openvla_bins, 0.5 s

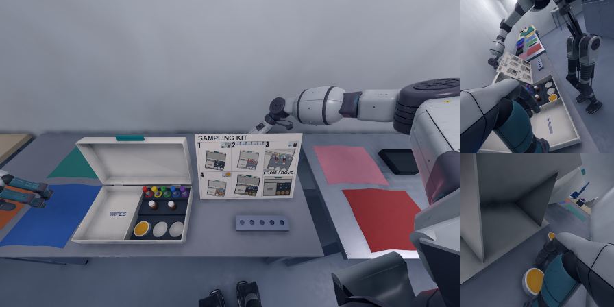R 143 -30 866, 3 64 77, -95 25 -17, 78, tips 21 9 153, 30 107 155, 6 107 155. L -577 139 428, 0 64 77, -98 13 -12, 58, tips 21 -19 154, 30 -97 155, 6 -97 155. Base. Head -14 50. Camera 672, 0 -64 -77

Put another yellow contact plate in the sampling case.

128 131 131 128 128 128 167 128 128 128 128 128 128 128 128 128 128 128 128 128 128 128 125 128 128 128 128 128 128 128 128 128 128 128 128 128 128
